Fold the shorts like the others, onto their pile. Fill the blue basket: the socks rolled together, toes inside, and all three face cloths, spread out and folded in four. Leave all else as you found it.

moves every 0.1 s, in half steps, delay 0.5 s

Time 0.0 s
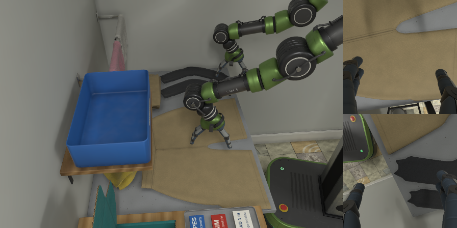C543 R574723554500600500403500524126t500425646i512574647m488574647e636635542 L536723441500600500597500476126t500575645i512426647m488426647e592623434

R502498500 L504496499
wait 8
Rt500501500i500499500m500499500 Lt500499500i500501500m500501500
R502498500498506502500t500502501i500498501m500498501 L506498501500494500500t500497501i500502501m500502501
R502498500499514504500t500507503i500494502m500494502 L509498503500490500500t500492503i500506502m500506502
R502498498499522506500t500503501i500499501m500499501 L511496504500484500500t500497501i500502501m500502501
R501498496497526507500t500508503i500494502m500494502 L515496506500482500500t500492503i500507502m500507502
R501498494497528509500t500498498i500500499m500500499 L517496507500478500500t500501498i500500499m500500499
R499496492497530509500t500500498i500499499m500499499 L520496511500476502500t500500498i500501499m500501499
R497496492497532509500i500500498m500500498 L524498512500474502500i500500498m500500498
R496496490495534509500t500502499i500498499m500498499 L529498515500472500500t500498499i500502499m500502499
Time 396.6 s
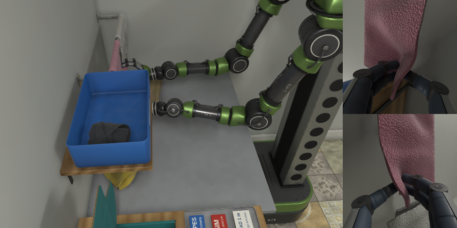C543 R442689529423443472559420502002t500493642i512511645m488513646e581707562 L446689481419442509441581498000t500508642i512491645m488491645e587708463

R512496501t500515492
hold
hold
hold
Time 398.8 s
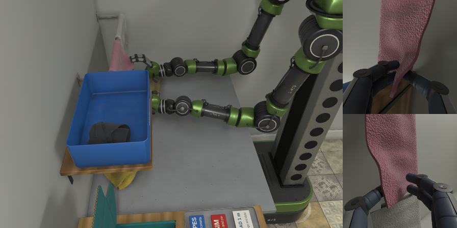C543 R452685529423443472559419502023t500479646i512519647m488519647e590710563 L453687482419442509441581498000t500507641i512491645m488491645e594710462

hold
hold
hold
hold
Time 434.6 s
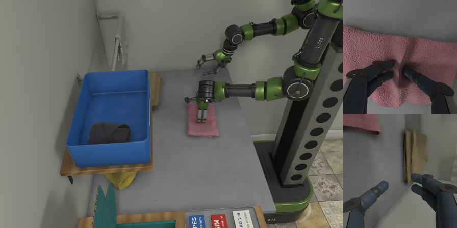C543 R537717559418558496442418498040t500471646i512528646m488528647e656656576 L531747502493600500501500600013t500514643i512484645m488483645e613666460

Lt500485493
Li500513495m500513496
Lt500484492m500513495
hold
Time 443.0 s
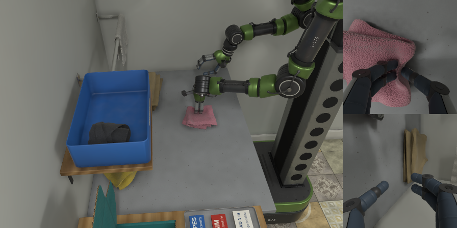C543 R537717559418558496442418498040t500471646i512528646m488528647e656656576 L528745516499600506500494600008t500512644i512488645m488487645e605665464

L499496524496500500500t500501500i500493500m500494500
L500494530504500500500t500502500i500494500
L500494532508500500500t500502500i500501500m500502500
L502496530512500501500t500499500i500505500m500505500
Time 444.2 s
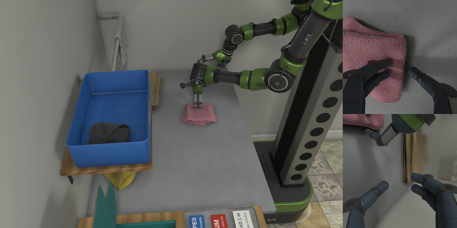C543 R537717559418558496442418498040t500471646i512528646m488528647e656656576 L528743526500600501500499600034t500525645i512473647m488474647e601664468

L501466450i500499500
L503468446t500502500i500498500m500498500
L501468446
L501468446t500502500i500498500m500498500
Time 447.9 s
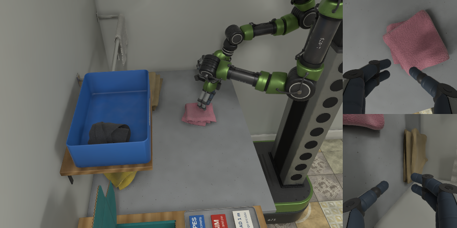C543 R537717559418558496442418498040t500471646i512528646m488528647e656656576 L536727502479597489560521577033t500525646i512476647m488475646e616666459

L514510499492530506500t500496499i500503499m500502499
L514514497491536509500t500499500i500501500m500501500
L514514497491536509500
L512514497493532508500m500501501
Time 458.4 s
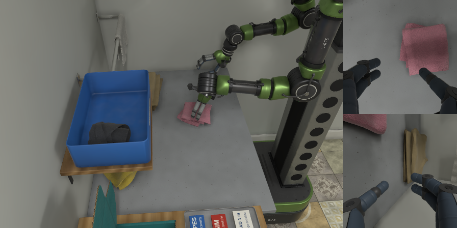C543 R537717559418558496442418498040t500471646i512528646m488528647e656656576 L529726492482598509542500591066t500542645i512459646m488459646e617666458

L524550525495484486500t500498500i500502500m500502500
L513544511t500491498i500506499m500507499
L504540504t500498500i500501500m500501500
L502536500t500493499i500505499m500505499
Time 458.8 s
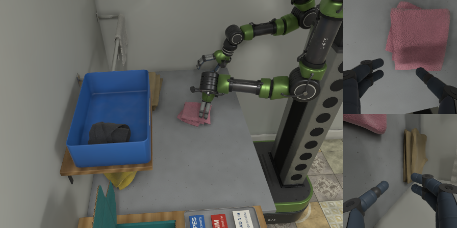C543 R537717559418558496442418498040t500471646i512528646m488528647e656656576 L538736501495600502527499596055t500537645i512464646m488464646e618666458

L502530500t500501501i500501501m500500501
L502522500t500497500i500502500m500502500
Lt500496500i500503500m500504500
Lt500497500m500503500
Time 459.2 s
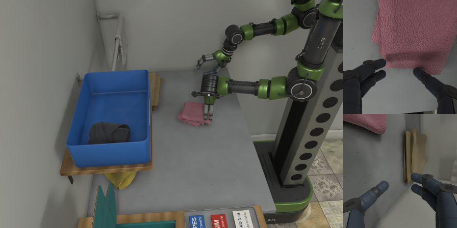C543 R537717559418558496442418498040t500471646i512528646m488528647e656656576 L541744504501600500520500598044t500530645i512469646m488470646e616666459

L502508498t500498500i500502500
hold
hold
L502508500
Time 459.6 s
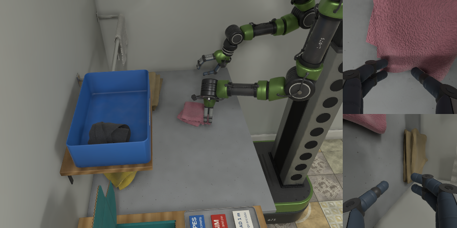C543 R537717559418558496442418498040t500471646i512528646m488528647e656656576 L541747504500600500520500598040t500528645i512471646m488471646e615666459

L502508502498500500500t500497500i500502500m500502500
L504508504t500492499i500506500m500505499
L504508504t500487496i500511498m500510497
L504508504t500479493i500518496m500516495
L504508506498500500500t500481493i500517495m500515495
L502504506t500487496i500514497m500511498
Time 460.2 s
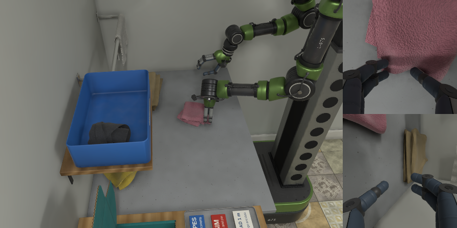C543 R537717559418558496443418498040t500471646i512528646m488528647e656656576 L541747505500600500520500598037t500527645i512472646m488473646e615666459

L502502508t500495500i500508499
L504500508t500499502i500505500m500504501
L504502508i500504500m500503500
L504502508t500500501m500503500
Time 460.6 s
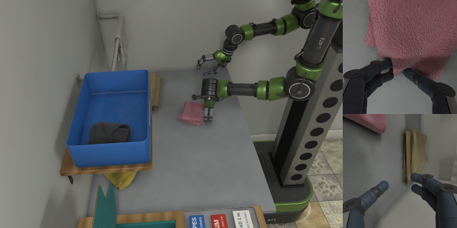C543 R537717559418558496442418498040t500471646i512528646m488528647e656656576 L541748505500600500520500598005t500508639i512485643m488487642e615666460

Lt500498500i500505499
L504504506498500500500m500504499
L504504506t500495498i500507498m500506498
L504504508t500489495i500512496m500510496
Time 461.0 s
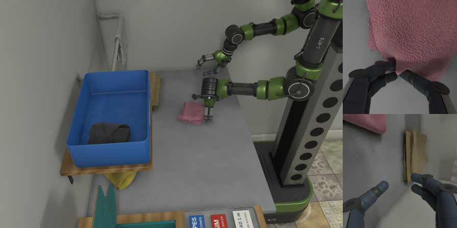C543 R537717559418558496442418498040t500471646i512528646m488528647e656656576 L541748507500600499520501598002t500507640i512487644m488489644e614666460

L504502508t500488494i500513495m500511495
L502502508t500487494i500514495m500512495
L502502508498502498500
Lm500513495
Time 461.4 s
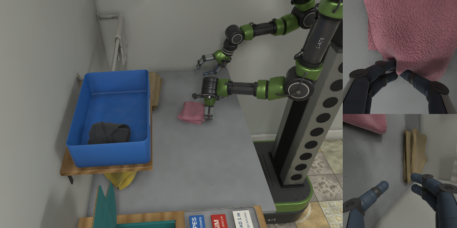C543 R537717559418558496442418498040t500471646i512528646m488528647e656656576 L542748507499600498519502598001t500507641i512487644m488490644e614666460

Lt500487493i500514495
L502504500500500500500
L502504500i500515495
hold
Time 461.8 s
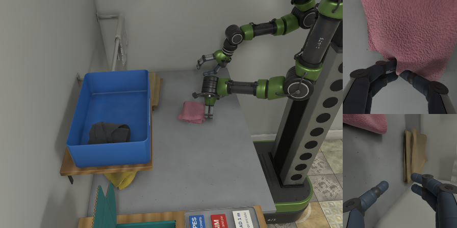C543 R537717559418558496442418498040t500471646i512528646m488528647e656656576 L542748509499600498519502598000t500506641i512488644m488490644e614666460

hold
Lt500486493m500513494
hold
hold
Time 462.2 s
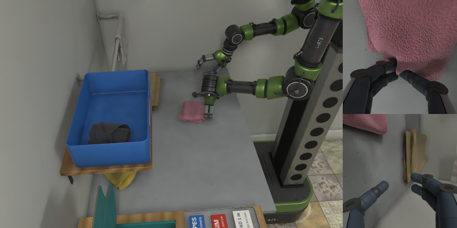C543 R537717559418558496442418498040t500471646i512528646m488528647e656656576 L542748509499600497520503598000t500506641i512488644m488491644e614666460

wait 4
L502496500
L502486500
L502472500
L502460500
L500450498502500502500
L500444496502498506500
L498438494503498510500
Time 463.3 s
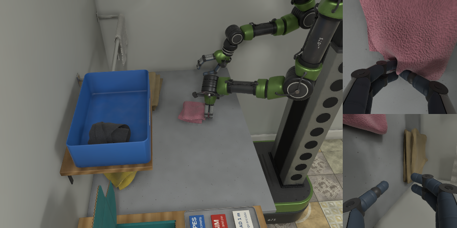C543 R537717559418558496442418498040t500471646i512528646m488528647e656656576 L542747509499600497520503598000t500506641i512489645m488491644e614666460

L496432492505496512500
L491426489505496514500
L489422487505496514500
L487418487505496516500
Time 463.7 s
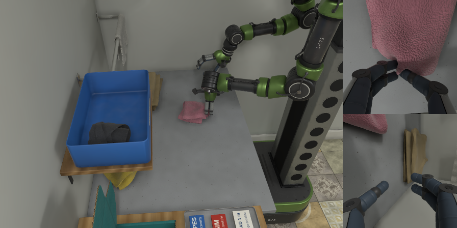C543 R537717559418558496442418498040t500471646i512528646m488528647e656656576 L542741509498600498520502598000t500506641i512489645m488491644e616666459

L485416487505496516500
L485414485505494516500m500514494
L483412485505494516500
L481408485503494518500
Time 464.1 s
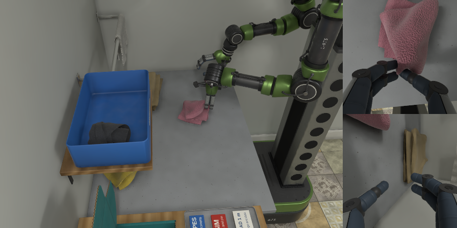C543 R537717559418558496442418498040t500471646i512528646m488528647e656656576 L540729507491600500517501598000t500506641i512489645m488491644e621666457

L477404485503496520500
L473396484501496522500i500515494
L467388482501496522500
L463378480501496522500t500485492
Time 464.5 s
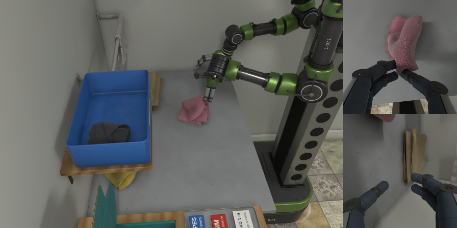C543 R537717559418558496442418498040t500471646i512528646m488528647e656656576 L538715505483598503514500599000t500506641i512489645m488491645e625665456

L459374480501494524500
L457374481501494524500
L457376481501494524500
L459382480501496522500
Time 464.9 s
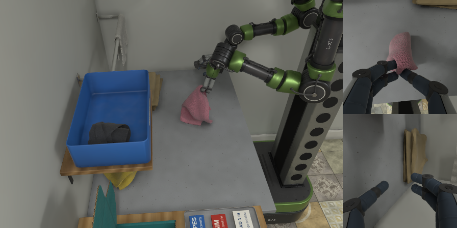C543 R537717559418558496442418498040t500471646i512528646m488528647e656656576 L533699503471596504512500599000t500507642i512490645m488491645e626665455

L461390482501496522500
L465402484501496520500
L471418486503496520500
L477436489503496518500
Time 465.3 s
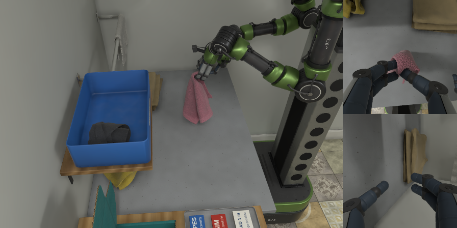C543 R537717559418558496442418498040t500471646i512528646m488528647e656656576 L526679500459591503509500600000t500507642i512490645m488491645e621666457

L486456493501496516500
L494474496
hold
L500494500
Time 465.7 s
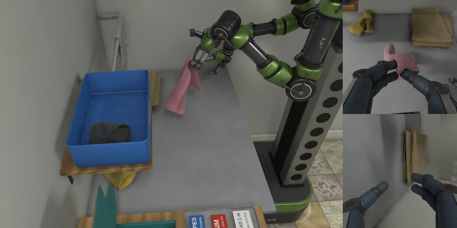C543 R537717559418558496442418498040t500471646i512528646m488528647e656656576 L519662497449586503507500600000t500507642i512490645m488491644e613666459

hold
hold
hold
hold
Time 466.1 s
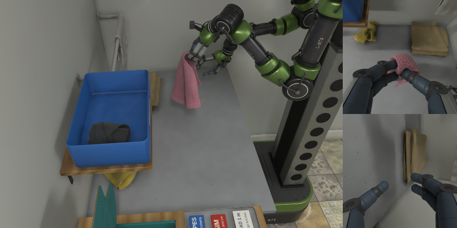C543 R537717559418558496442418498040t500471646i512528646m488528647e656656576 L517657496443582503505500600000t500507642i512490645m488491644e612665460

hold
hold
hold
hold
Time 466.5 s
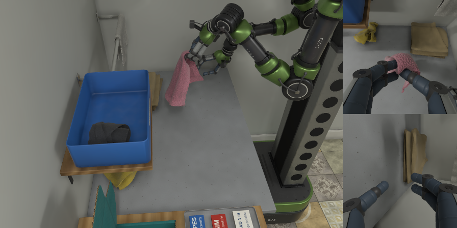C543 R537717559418558496442418498040t500471646i512528646m488528647e656656576 L517657496443582503505500600000t500507642i512490645m488491644e612665460

hold
hold
hold
hold
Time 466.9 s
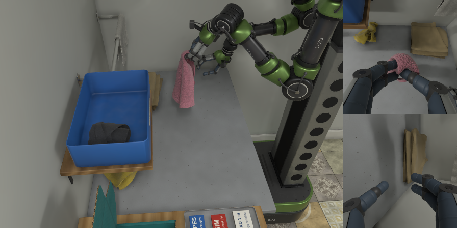C543 R537717559418558496442418498040t500471646i512528646m488528647e656656576 L517657496443582503505500600000t500507642i512490645m488491644e612665460

hold
hold
hold
hold
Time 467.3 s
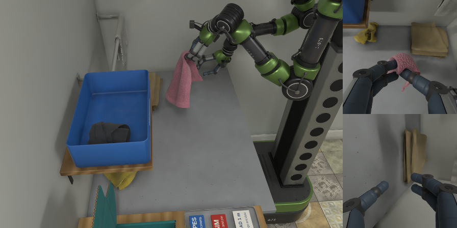C543 R537717559418558496442418498040t500471646i512528646m488528647e656656576 L517657496443582503505500600000t500507642i512490645m488491644e612665460

hold
hold
hold
hold
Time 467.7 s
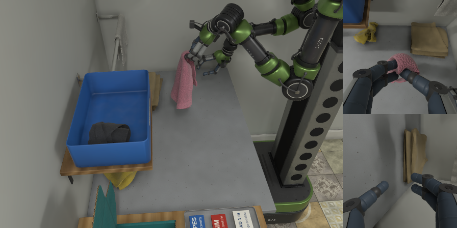C543 R537717559418558496442418498040t500471646i512528646m488528647e656656576 L517657496443582503505500600000t500507642i512490645m488491644e612665460

hold
hold
hold
hold
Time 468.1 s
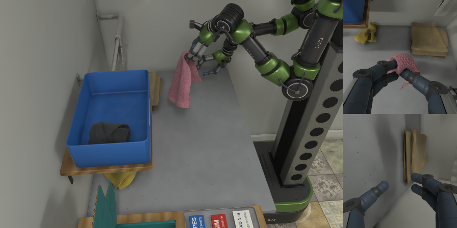C543 R537717559418558496442418498040t500471646i512528646m488528647e656656576 L517657496443582503505500600000t500507642i512490645m488491644e612665460

hold
hold
hold
hold
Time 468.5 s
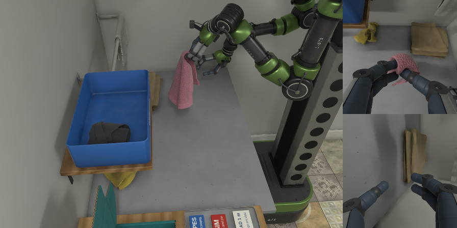C543 R537717559418558496442418498040t500471646i512528646m488528647e656656576 L517657496443582503505500600000t500507642i512490645m488491644e612665460

hold
hold
hold
hold
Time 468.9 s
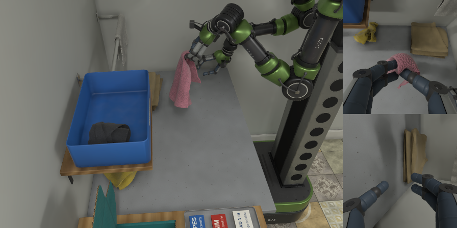C543 R537717559418558496442418498040t500471646i512528646m488528647e656656576 L517657496443582503505500600000t500507642i512490645m488491644e612665460

hold
hold
hold
hold
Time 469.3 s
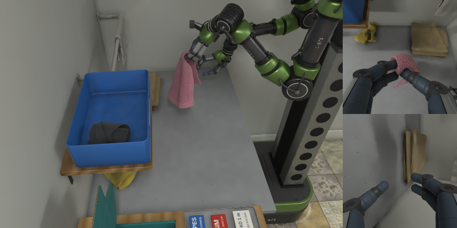C543 R537717559418558496442418498040t500471646i512528646m488528647e656656576 L517657496443582503505500600000t500507642i512490645m488491644e612665460

hold
hold
hold
hold
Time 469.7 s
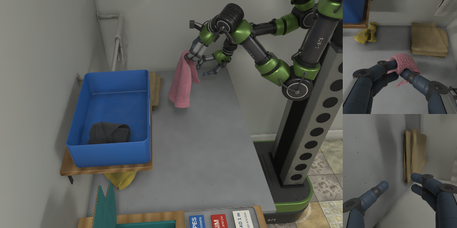C543 R537717559418558496442418498040t500471646i512528646m488528647e656656576 L517657496443582503505500600000t500507642i512490645m488491644e612665460

hold
hold
hold
hold
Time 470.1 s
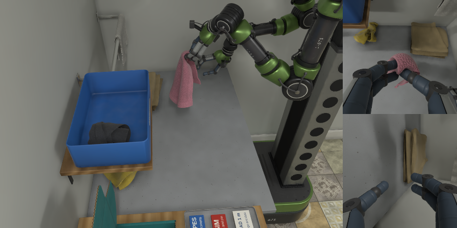C543 R537717559418558496442418498040t500471646i512528646m488528647e656656576 L517657496443582503505500600000t500507642i512490645m488491644e612665460

hold
hold
hold
hold
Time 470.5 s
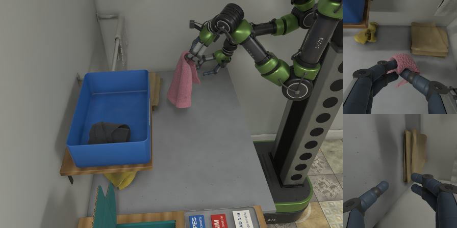C543 R537717559418558496442418498040t500471646i512528646m488528647e656656576 L517657496443582503505500600000t500507642i512490645m488491644e612665460

hold
hold
hold
hold
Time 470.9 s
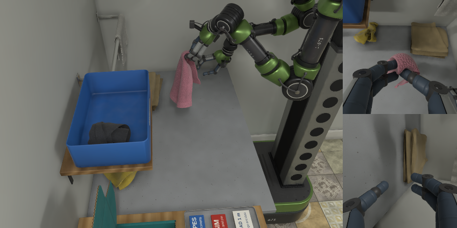C543 R537717559418558496442418498040t500471646i512528646m488528647e656656576 L517657496443582503505500600000t500507642i512490645m488491644e612665460

hold
hold
hold
hold
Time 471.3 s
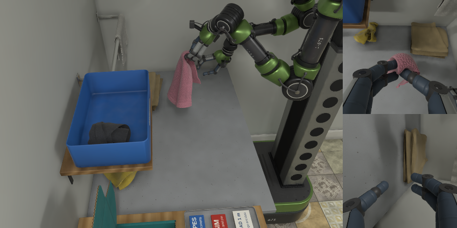C543 R537717559418558496442418498040t500471646i512528646m488528647e656656576 L517657496443582503505500600000t500507642i512490645m488491644e612665460

hold
R502496498492506502500t500499500i500501500m500501500
R502490496484512503500t500498500i500503500m500503500 L500500504
R502482494474520506500 L496500508
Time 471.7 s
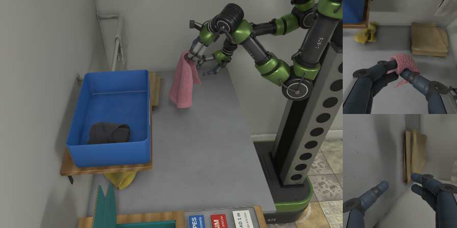C543 R537717559418558496442418498040t500471646i512528646m488528647e656656576 L517657496443582503505500600000t500507642i512490645m488491644e612665460

R499474490468524506500t500498500 L495498512
R499472488468522506500 L493498514
R499474488472520506500t500498500i500501500m500501500 L493498512
R499474488476518505500i500501500m500501500 L493498512
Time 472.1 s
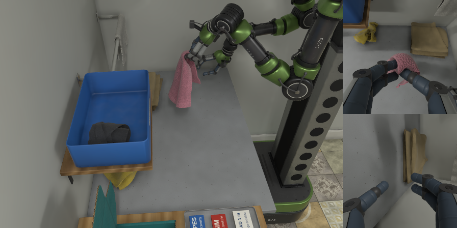C543 R537717559418557496443418502042t500470646i512529646m488529647e656656575 L517657496443582503505500600000t500507642i512490645m488491644e612665460

R499474488478516505500i500502500m500502500 L493498512
R499474488478516505500t500499500 L493498512
R499474488476516505500t500499500 L493500514
R499474488476516505500i500501500m500501500 L493500514
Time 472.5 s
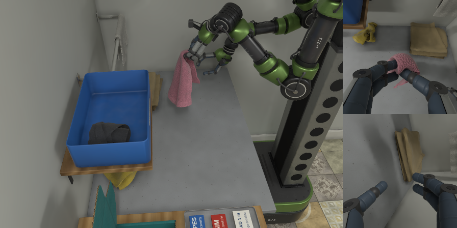C543 R536713557416554498447418523045t500468646i512531646m488531647e658655575 L515657499443582503505500600000t500507642i512490645m488491644e610665461

R499474486476516503500t500498500i500501500m500501500 L493498516
R499472486476516505500 L491498517
R499472484476516505500i500502500m500502500 L491498517
R499472484476518505500t500499500 L491498517
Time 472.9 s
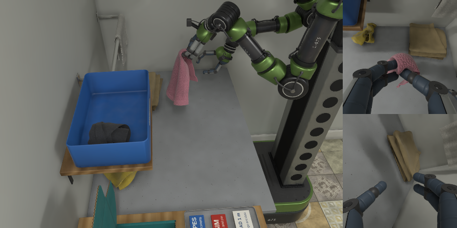C543 R536709556414551499452421537048t500467646i512532646m488532647e660654575 L514657501443582503505500600000t500507642i512490645m488491644e608665461

R499472484476518503500t500499500 L491498517
R499474484476516503500 L491498517
R499474484478516505500t500498500i500502500m500501500 L489500517
R499476484478516505500 L489498519
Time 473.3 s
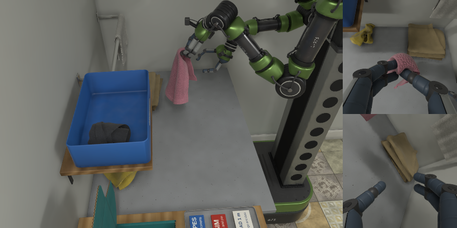C543 R535704554413549500458425552051t500465646i512533646m488533647e661653576 L512657503443582503505500600000t500507642i512490645m488491644e606665462

R499476484478516505500m500502500 L489498519
R497476482478516505500 L491498519
R497476478478516505500t500499500i500501500 L491500517
R496476474478514505500 L491498517
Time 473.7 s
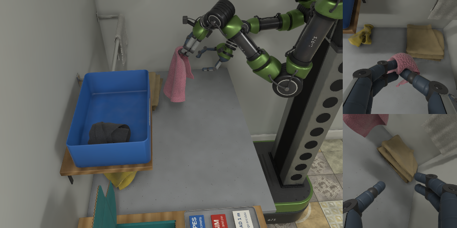C543 R535700551412547503465432565053t500464646i512534646m488534647e662652578 L510657506443582503505500600000t500507642i512490645m488491644e604665463

R496476474478514503500t500499500i500501500m500501500 L489498519
R494476470478516503500 L489498519
R492474466476516503500t500499500i500501500m500501500 L491498519
R492472462476516505500m500501500 L491498517
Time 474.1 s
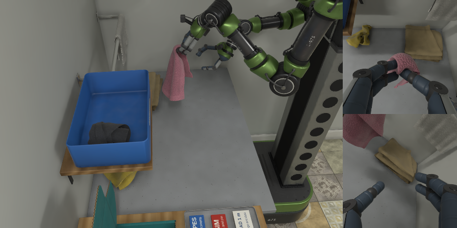C543 R534696549411545505474440576055t500463646i512536646m488536647e662652582 L508657509443582503505500600000t500507642i512490645m488491644e602664465

R492472462476516505500t500499500i500501500 L491498517
R492472460476518505500i500501500m500501500 L491500515
R491474458476518505500t500499500i500502500m500502500 L491500515
R491474458476518505500t500499500 L493498514
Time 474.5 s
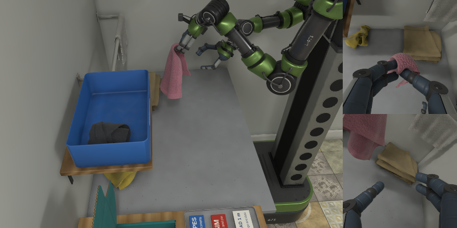C543 R533693544411545508482449584057t500462646i512536646m488536646e660652587 L506656512443582503505500600000t500507642i512490645m488491644e600664466

R489474457476516505500t500499500 L493498514
R489474457476516505500t500499500 L493498514
R491474456478516505500t500499500i500501500m500501500 L493498512
R491474458478516503500t500499500 L495498512
